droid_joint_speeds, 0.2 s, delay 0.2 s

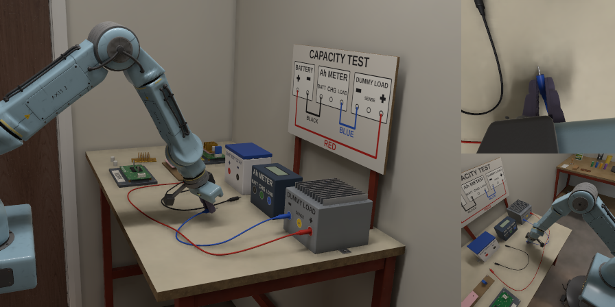R joints -1 47 7 106 -18 4 5, 640 79 36, 41 11 -91, 28 -96 1, 10. Torso joints 515. Base. Camera 183 -1134 551, 38 89 -27, 92 -39 3

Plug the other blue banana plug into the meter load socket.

[-0.04, 0.27, -0.14, -0.82, 0.03, 0.63, 0.03, 1.00, 0.000, 0.000, 0.000, 0.00]
